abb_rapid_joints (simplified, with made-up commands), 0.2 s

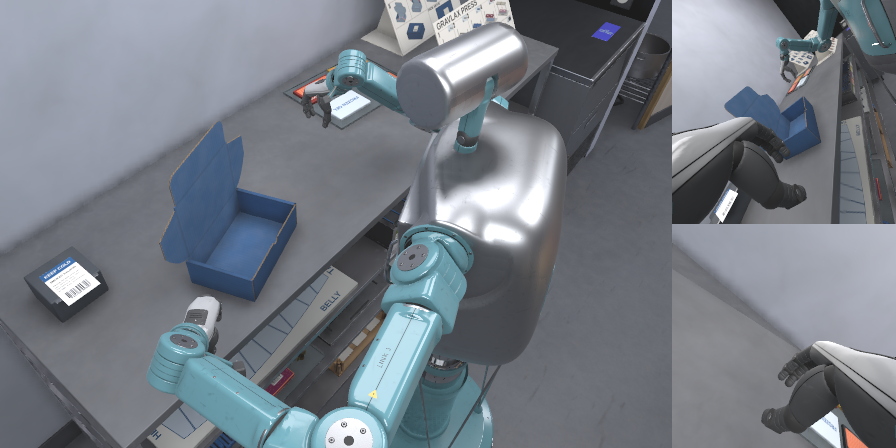R joints 34 44 -11 124 27 -109 49, 474 -356 138, 1 0 -100, 89 -46 1, 45, tips 15 17 125, 21 77 125, 4 77 125. L joints 58 90 -56 105 135 -59 -69, 407 353 164, 11 -23 -97, -35 90 -25, 45, tips 15 -16 125, 21 -77 125, 5 -77 125. Torso joints 328. Base. Camera 29 796 1040, 22 -65 -73, -94 -33 2
T_ROB_R: MoveAbsJ [34.0,44.1,-11.3,123.9,27.2,-109.0,49.5], v10, fine, tool0;
T_ROB_R: g_MoveTo 45.3;
T_ROB_R: Set_thumb [15.1,16.7,124.5];
T_ROB_R: Set_index [20.9,77.0,125.3];
T_ROB_R: Set_middle [4.3,77.0,125.2];
T_ROB_L: MoveAbsJ [58.4,90.0,-56.0,105.3,135.5,-58.7,-68.6], v10, fine, tool0;
T_ROB_L: g_MoveTo 45.4;
T_ROB_L: Set_thumb [14.7,-16.3,124.7];
T_ROB_L: Set_index [20.7,-76.7,125.1];
T_ROB_L: Set_middle [4.6,-76.7,125.3];
Set_torso [327.9];
Set_base [0.0,0.0,0.0];

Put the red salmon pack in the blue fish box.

T_ROB_R: MoveAbsJ [34.1,44.1,-11.3,123.8,27.1,-108.9,49.5], v150, fine, tool0;
T_ROB_R: Set_thumb [14.5,16.2,123.9];
T_ROB_R: Set_index [20.9,76.8,125.3];
T_ROB_R: Set_middle [4.3,77.4,125.1];
T_ROB_L: MoveAbsJ [58.5,89.8,-55.9,105.1,135.3,-58.9,-68.5], v300, fine, tool0;
T_ROB_L: g_MoveTo 45.2;
T_ROB_L: Set_thumb [14.1,-16.6,124.3];
T_ROB_L: Set_index [20.7,-76.7,125.0];
T_ROB_L: Set_middle [4.6,-76.9,125.4];
Set_base [-9.2,-52.3,5.7];
